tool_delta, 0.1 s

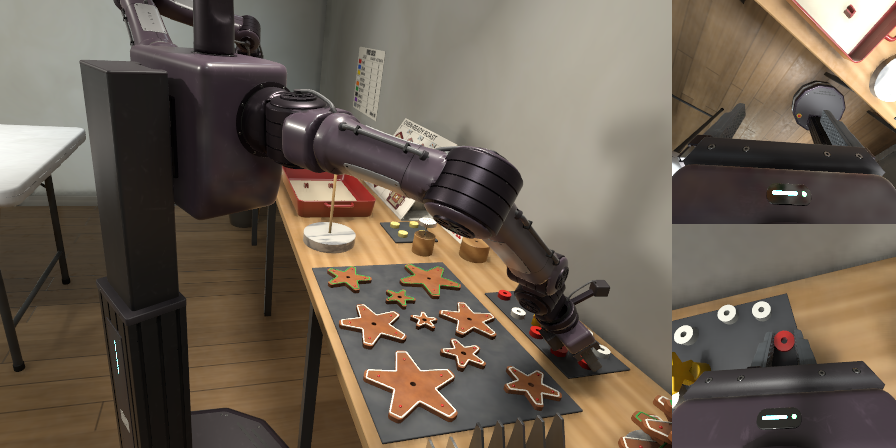R 548 531 672, 70 71 6, 9 0 -100, 29. L -251 300 1359, 0 100 0, 72 0 -69, 110. Base. Camera 555, 4 40 91, 100 -10 0

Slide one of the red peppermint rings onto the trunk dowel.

R505500495500500500495 L500500500500500500500 B500500500
